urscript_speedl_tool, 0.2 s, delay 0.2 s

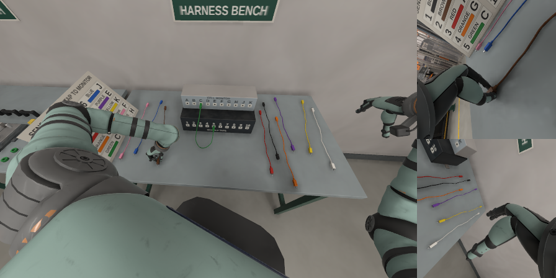R 490 317 287, 40 92 4, -9 -1 100, 81, tips 13 -10 103, 18 89 104, 3 90 105. L -258 616 314, 1 99 -17, 100 0 9, 2, tips 13 -28 104, 14 -48 105, 6 -37 59. Base. Head 26 53. Camera 629, -1 81 58, 100 1 0

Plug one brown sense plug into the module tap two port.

speedl(in_tool([0.000, 0.000, 0.000, 0.00, 0.00, 0.00]), a=5) # right
rq_move(0) # right
set_thumb([0.000, 0.000, 0.000]) # right
set_index([0.000, 0.000, 0.000]) # right
set_middle([0.000, 0.000, 0.000]) # right
speedl(in_tool([0.000, 0.000, 0.000, 0.01, 0.00, 0.04]), a=5) # left
rq_move(255) # left
set_thumb([0.000, 0.000, 0.000]) # left
set_index([0.000, 0.000, 0.000]) # left
set_middle([0.000, 0.000, -0.006]) # left
set_base([0.000, 0.000, 0.00])
set_head([0.00, 0.00])
